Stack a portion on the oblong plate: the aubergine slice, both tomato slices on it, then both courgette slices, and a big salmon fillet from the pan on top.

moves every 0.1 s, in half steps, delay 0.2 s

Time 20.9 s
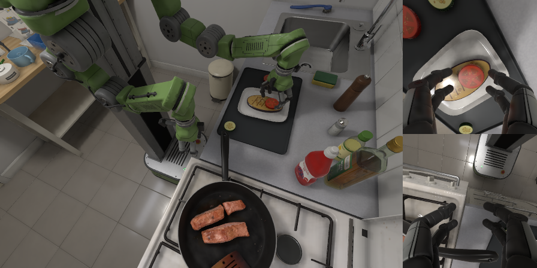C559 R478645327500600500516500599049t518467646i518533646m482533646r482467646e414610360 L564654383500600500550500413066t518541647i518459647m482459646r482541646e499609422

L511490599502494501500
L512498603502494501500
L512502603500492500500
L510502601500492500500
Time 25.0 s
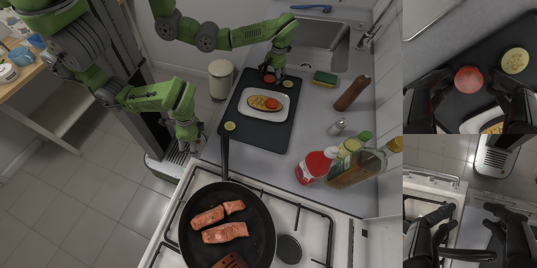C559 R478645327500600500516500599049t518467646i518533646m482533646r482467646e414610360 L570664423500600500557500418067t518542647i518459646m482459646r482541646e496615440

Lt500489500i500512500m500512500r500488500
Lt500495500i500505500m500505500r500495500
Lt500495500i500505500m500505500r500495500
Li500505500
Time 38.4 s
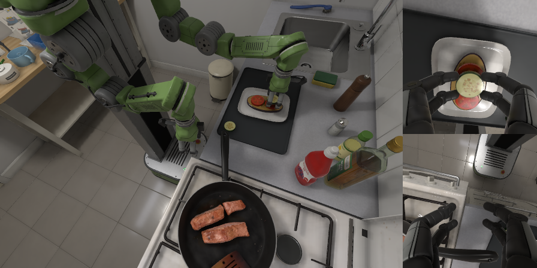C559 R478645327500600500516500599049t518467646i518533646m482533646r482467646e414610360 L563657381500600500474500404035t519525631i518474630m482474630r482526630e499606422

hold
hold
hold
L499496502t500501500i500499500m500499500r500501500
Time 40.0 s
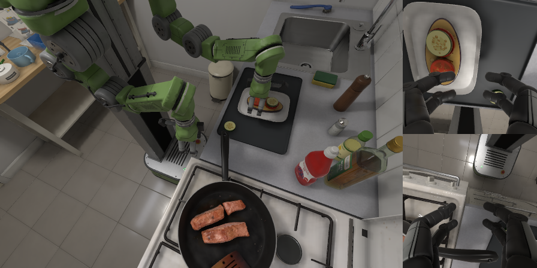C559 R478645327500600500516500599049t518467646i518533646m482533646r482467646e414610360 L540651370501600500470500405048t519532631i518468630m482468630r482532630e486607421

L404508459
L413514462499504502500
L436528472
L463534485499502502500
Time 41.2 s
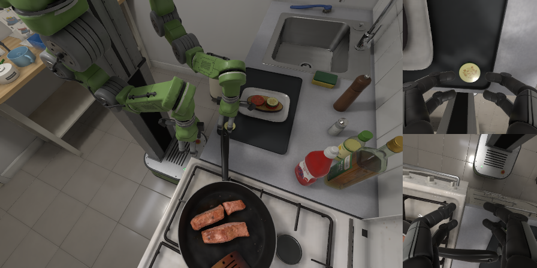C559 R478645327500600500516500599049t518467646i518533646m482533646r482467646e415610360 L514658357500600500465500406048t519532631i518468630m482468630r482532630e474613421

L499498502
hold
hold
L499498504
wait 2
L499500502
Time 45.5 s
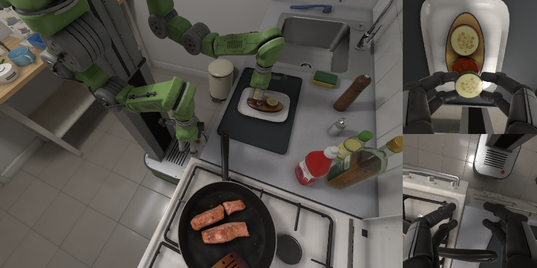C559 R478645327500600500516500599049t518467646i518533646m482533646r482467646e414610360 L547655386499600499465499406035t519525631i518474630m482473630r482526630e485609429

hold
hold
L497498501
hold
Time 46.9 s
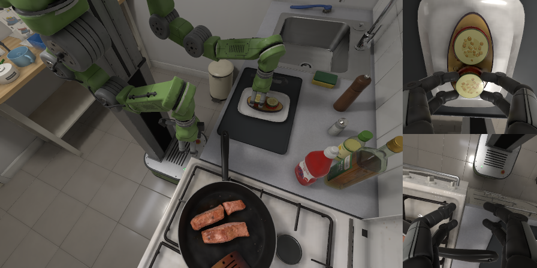C559 R478645327500600500516500599049t518467646i518533646m482533646r482467646e414610360 L549661387500600500465500406035t519525631i518474630m482473630r482526630e486612429

Le501512498
Le503524497
Le506528496
R499488502497500495500 Lr500499500
R499470502492500487500 L498496499t500503500i500497501m500498501r500502501
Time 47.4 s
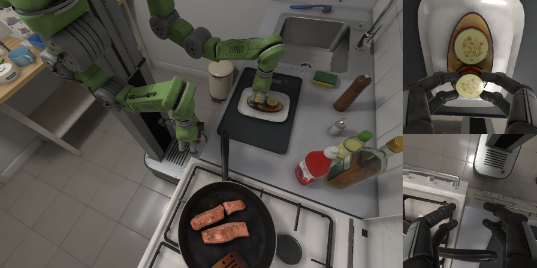C559 R478645327500600500516500599049t518467646i518533646m482533646r482467646e414610360 L549661387500600500465500406035t519525631i518474630m482473630r482526630e486614429

R512458489488498479500 L497494501t500506500i500495501m500496501r500505501
R537454472488492479500 L497492501t500507500i500494501m500495501r500505500
R561456451491488484500 L497484501m500496500r500504500
R574464432494486494500 L500468500t500502500e506488496
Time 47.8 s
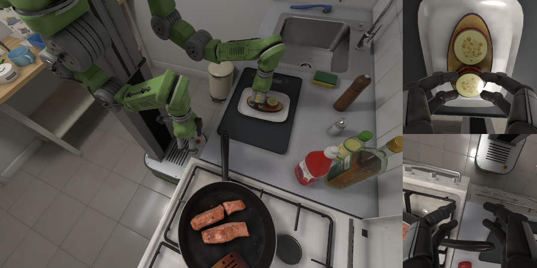C559 R480640326508600496515503599049t518467646i518533646m482533646r482467646e413612361 L549660387500600500465500406039t519527631i518472630m482472631r482528631e487616429

R570476418497486503500 L498448512
R555488405502484513500 L493432533
R538496395506482519500 L481440561
R523496389508480520500 L474464588
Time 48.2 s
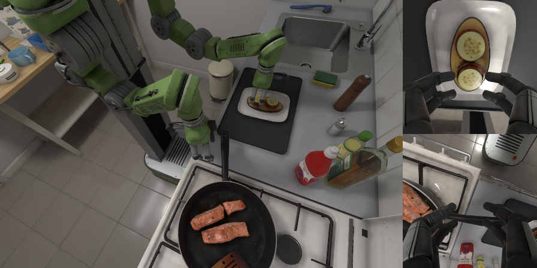C559 R493633313514599493506506600049t518467646i518533646m482533646r482467646e427608352 L549654387500600500465500406048t519532631i518468631m482468631r482531631e487614429

R514494391508480515500 L471488604
R507496391504482508500 L471498611
R506498388500482500500 L471500611
R504498387499482497500e533482427 L472500609
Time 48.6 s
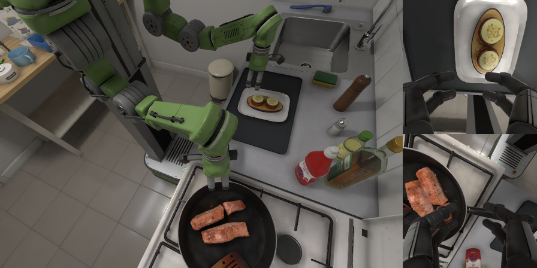C559 R500633292500600500492500600049t518467646i518533646m482533646r482467646e443597337 L545646403501600499465499406048t519532631i518468631m482468631r482531631e479609437

R502500389497484497500e527474431 L476502597e460502531
R502504389496486499500e526474431 L479502582e472506520
R502514406496488499500e523486438 L486502554e484506511
R502524433496492499500e511494468 L493500527e494500504
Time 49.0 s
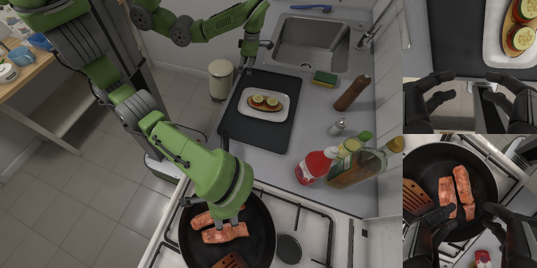C559 R501632269499600502480498598049t518467646i518533646m482533646r482467646e451591322 L539646424501600499465499406048t519532631i518468631m482468631r482531631e469609446

R499526464
R498516487
R499504497 L497500503
hold
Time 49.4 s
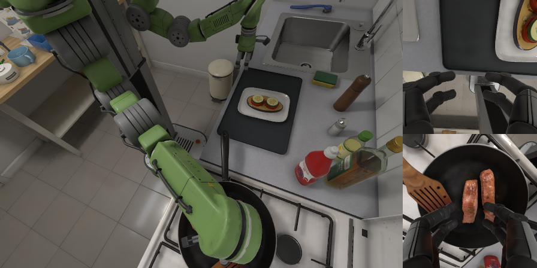C559 R502637254499600501474499597049t518467646i518533646m482533646r482467646e454588312 L538646431500600499465500406048t519532631i518468631m482468631r482531631e467610447

hold
hold
hold
hold
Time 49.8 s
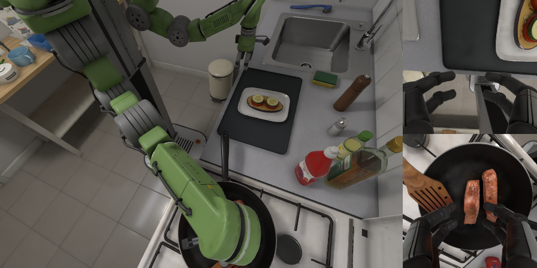C559 R502637253500600500474500597049t518467646i518533646m482533646r482467646e454589312 L537646431500600500465500406048t519532631i518468631m482468631r482531631e467610447

R501520503500508500500i500499500m500499500r500501500
R504542506500516500500
R504556506500516500500
R501552503
R499544502501504498500
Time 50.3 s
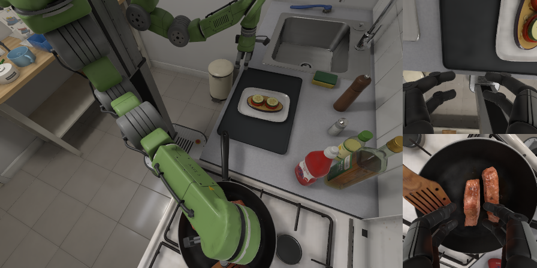C559 R503642254499600500479500598049t518467646i518532646m482532646r482468646e455591312 L537646431500600500465500406048t519532631i518468631m482468631r482531631e467610447

R497532501
R498524499
R499522497
R500514500i500501500e503516499 Le503498499
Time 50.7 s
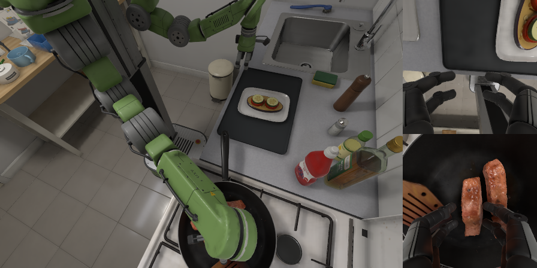C559 R503651254500600501484499599049t518467646i518532646m482532646r482468646e454597312 L537646431500600500465500406048t519532631i518468631m482468631r482531631e467610447

hold
R499500502
hold
Rt500503500i500498500m500498500r500502500
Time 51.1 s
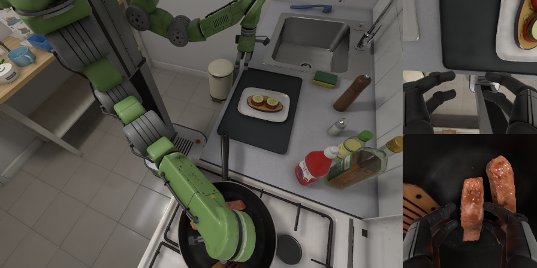C559 R503654253500600501484499599049t518467646i518532646m482532646r482468646e455600312 L537646431500600500465500406048t519532631i518468631m482468631r482531631e467610447

Rt500508500i500492500m500492500r500508500
Rt500512500i500489500m500488500r500512500
Rt500502500i500499500m500499500r500501500
Rt500505499i500493499m500493499r500507499
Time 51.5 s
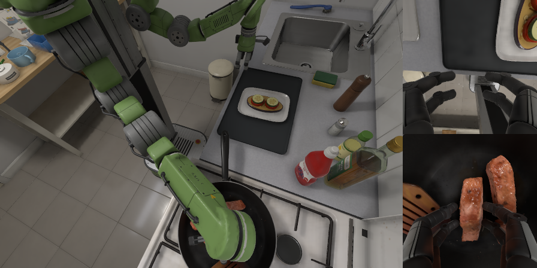C559 R503654253500600501484499599041t518472647i518529646m482529646r482472646e455599312 L537646431500600500465500406048t519532631i518468631m482468631r482531631e467610447

Rt500506498i500491498m500491498r500508498
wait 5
R498500499
hold
hold
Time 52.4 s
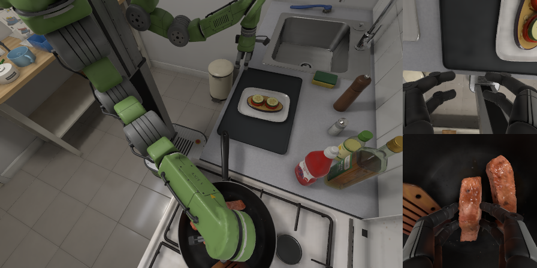C559 R503654253500600501484499599034t518475646i518526646m482525647r482476646e455600312 L537646431500600500465500406048t519532631i518468631m482468631r482531631e467610447

hold
R497476501
R499450504
R501418504498502499500
R504400514498504499500
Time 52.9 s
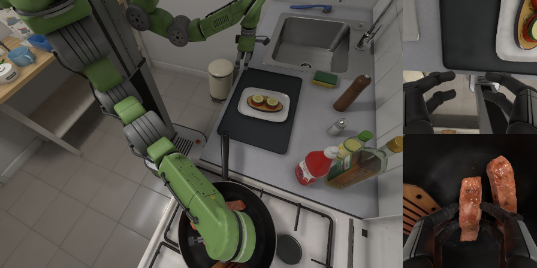C559 R503653253500600501484499599034t518476646i518525646m482525647r482476646e455599312 L537646431500600500465500406048t519532631i518468631m482468631r482531631e467610447

R516410546500506500500
R530436580499508502500
R539468602501510503500
R543486610502510501500
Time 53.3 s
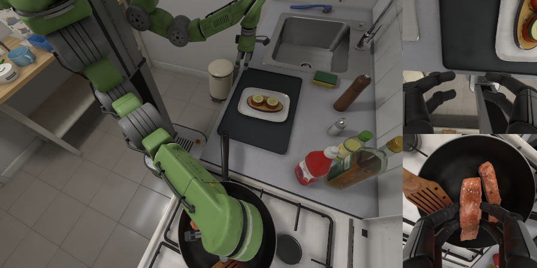C559 R505636256501600500486500599033t518476646i518525646m482524646r482476646e455591314 L537646431500600500465500406048t519532631i518468631m482468631r482531631e467610447

R545498612502510501500e507504555
R543500611502512501500e507502555
R543498611502512501500e507498553
R543500611502512501500e509500549
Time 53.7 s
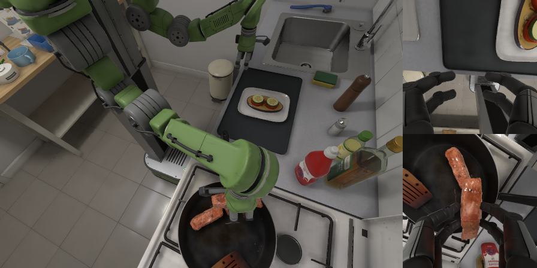C559 R513633277500600499493501600033t518476646i518525646m482524646r482476646e456592325 L537646431500600500465500406048t519532631i518468631m482468631r482531631e467610447

R543498611502512501500e512502546
R543498611502514501500e514508545
R543498610500514500500e518506542
R543498610500512500500e518498542
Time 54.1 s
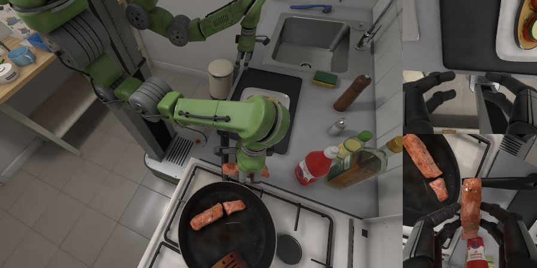C559 R522633300500600500502500600033t518476646i518525646m482524646r482476646e457592336 L537646431500600500465500406048t519532631i518468631m482468631r482531631e467609447

R543498610503512499500e520496541
R541496609503514499500e523494539
R541498609503514499500e525494540
R541498609501512498500e529496539
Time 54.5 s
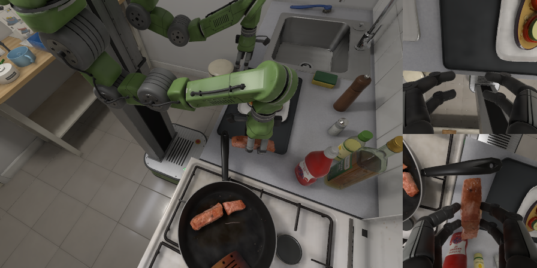C559 R531632322500600499512501599033t518476646i518525646m482524646r482476646e461592345 L538646431500600500465500406048t519532631i518468631m482468631r482531631e467609447

R541498609501512498500e533500541
R541498609500512500500
R541496609503512499500
R542496607503512499500
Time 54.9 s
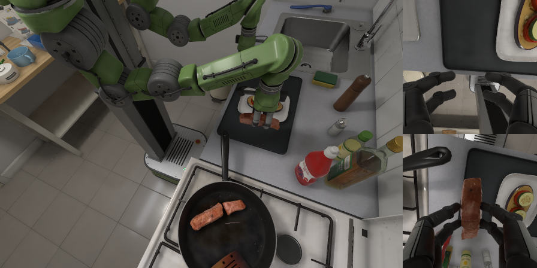C559 R540633345500600499521501598033t518476646i518525646m482524646r482476646e466592353 L537646431500600500465500406048t519532631i518468631m482468631r482531631e467610447

R542498607501510498500
R540504606501510498500
R537524597501508498500
R531546582503508499500
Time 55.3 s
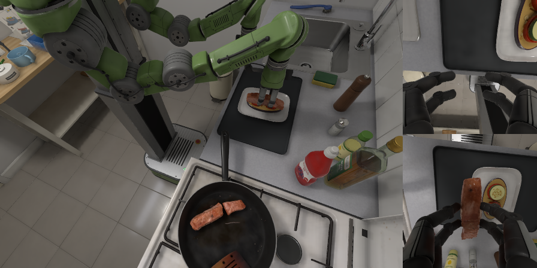C559 R549633367499600499529501596033t518476646i518525646m482524646r482476646e475591363 L538646431500600500465500406048t519532631i518468631m482468631r482531631e467610447

R519562551
R508560522501504496500
R499540502
R496516499
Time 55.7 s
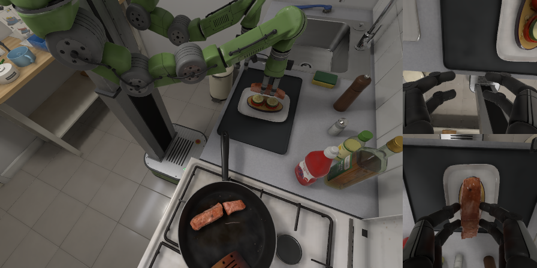C559 R555641384498600499534501594033t518476646i518525646m482524646r482476646e482594371 L538646431500600500465500406048t519532631i518468631m482468631r482531631e467610447

R497502497
R496500499
hold
hold
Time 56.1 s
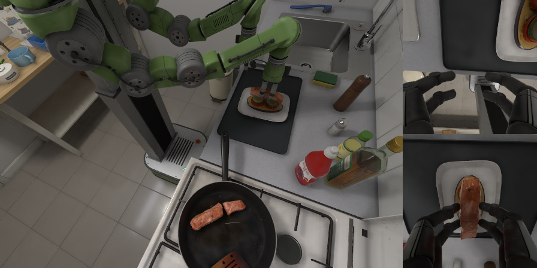C559 R556647385500600500535500594033t518476646i518525646m482524646r482476646e481598371 L537646431500600500465500406048t519532631i518468631m482468631r482531631e466610447

hold
hold
hold
hold
R495498496e501494498
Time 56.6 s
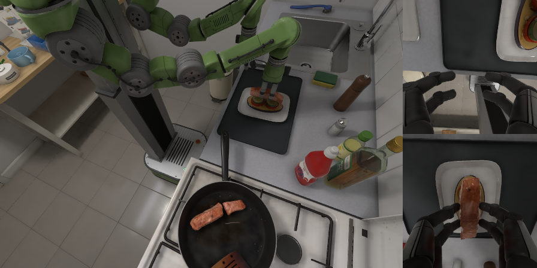C559 R556647385500600500535500594033t518476646i518525646m482524646r482476646e481598371 L538646431500600500465500406048t519532631i518468631m482468631r482531631e467610447

Re501494498
R497496497
hold
hold
R499510497
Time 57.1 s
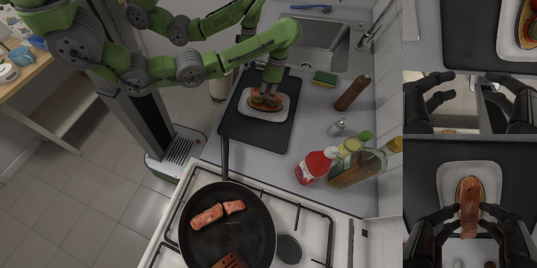C559 R556647384500600500535500594033t518476646i518525646m482524646r482476646e481598371 L538646431500600500465500406048t519532631i518468631m482468631r482531631e466610447

R499522496
R499526496
R499520497
R498512499
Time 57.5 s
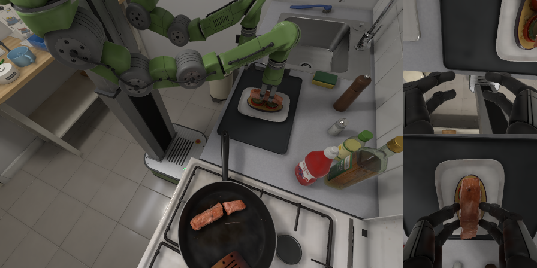C559 R556650384500600500535500594033t518476646i518525646m482524646r482476646e481599371 L538646431500600500465500406048t519532631i518468631m482468631r482531631e466610447

R496504499
hold
hold
hold
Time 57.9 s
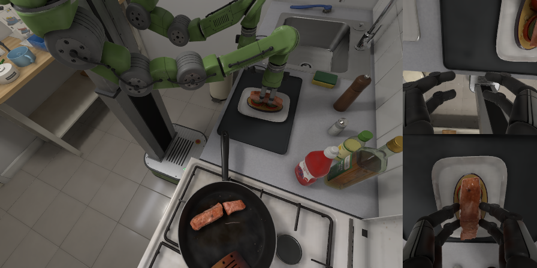C559 R556652384500600500535500594033t518476646i518525646m482524646r482476646e481600371 L538646431500600500465500406048t519532631i518468631m482468631r482531631e466609447

Rt500501500i500498499m500498499r500502499
R498494499t500494500i500505500m500505500r500494500
R496488499t500489500i500510500m500511500r500489500
R496474499t500490500i500510500m500511500r500489500
R496456499m500508500r500491500
R496432499m500503500r500496500
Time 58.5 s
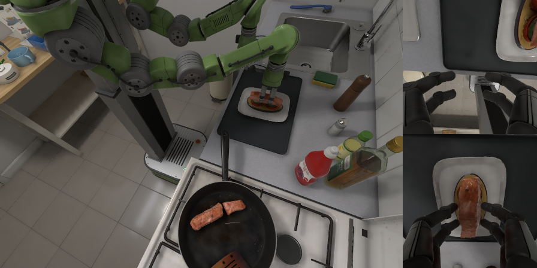C559 R556651384500600500535500594046t518468646i518531646m482530646r482469646e481600371 L538646431500600500465500406048t519532631i518468631m482468631r482531631e467610447

R490414499i500501500r500499500
R462420494
R432438488
R408468484
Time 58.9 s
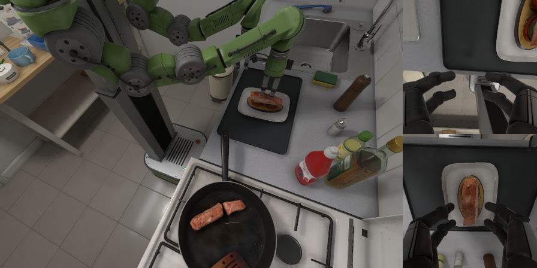C559 R555637384501600500535500594055t518464647i518535646m482535646r482464646e481594371 L538646431500600500465500406048t519532631i518468631m482468631r482531631e466609447

R403486482
R412500485
R434500488
R462502494
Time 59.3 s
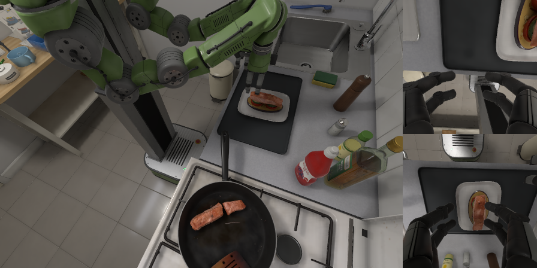C559 R538630381502600500535499594055t518464647i518535646m482535646r482464646e468594368 L537646431500600500465499406048t519532631i518468631m482468631r482531631e467609447

hold
hold
hold
hold
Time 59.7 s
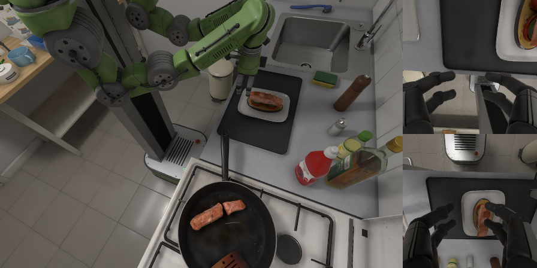C559 R531631380500600500535500594055t518464647i518535646m482535646r482464646e460595367 L538646431500600500465500406048t519532631i518468631m482468631r482531631e467609447

hold
hold
R496500501
hold
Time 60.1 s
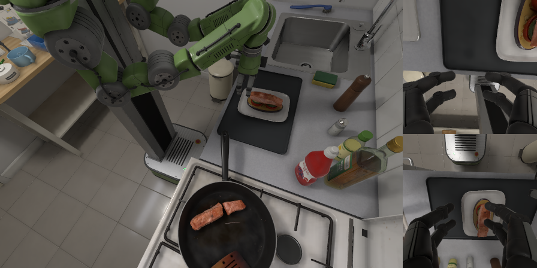C559 R531631380500600500535500594055t518464647i518535646m482535646r482464646e460595367 L538646431500600500465500406048t519532631i518468631m482468631r482531631e467610447

hold
hold
hold
hold
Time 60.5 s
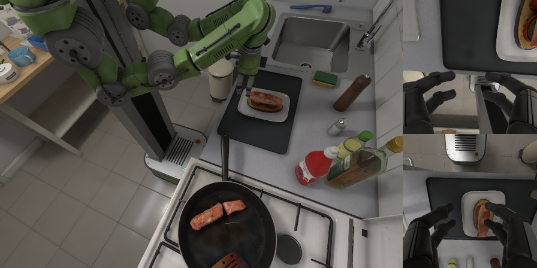C559 R531631380500600500535500594055t518464647i518535646m482535646r482464646e460595367 L538646431500600500465500406048t519532631i518468631m482468631r482531631e467610447

hold
hold
hold
hold
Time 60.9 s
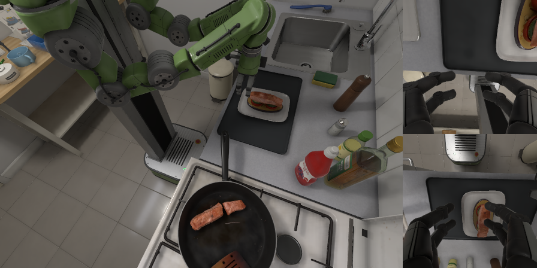C559 R531631380500600500535500594055t518464647i518535646m482535646r482464646e460595367 L538646431500600500465500406048t519532631i518468631m482468631r482531631e467610447

hold
